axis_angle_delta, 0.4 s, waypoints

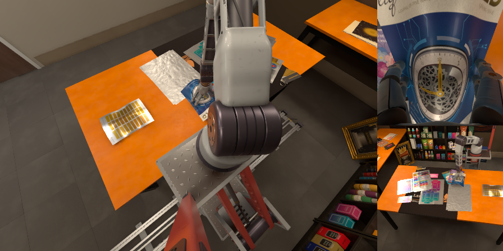R 546 -222 13, 0 -1 -100, 1 100 -1, 126, tips 19 -77 145, 18 77 145, -18 77 145, -18 -77 145. Base. Camera 190 156 725, 32 -23 -92, -59 -81 0

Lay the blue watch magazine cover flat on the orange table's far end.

position: -0.1 -0.2 0.1; rotation: 0.89 0.44 0.07 0.3; gripper: 11.2; thumb: 0.0 1.3 0.1; index: 0.0 -1.4 0.1; middle: 0.0 -1.4 0.2; ring: 0.0 1.3 0.1
base: 0.0 0.0 0.0
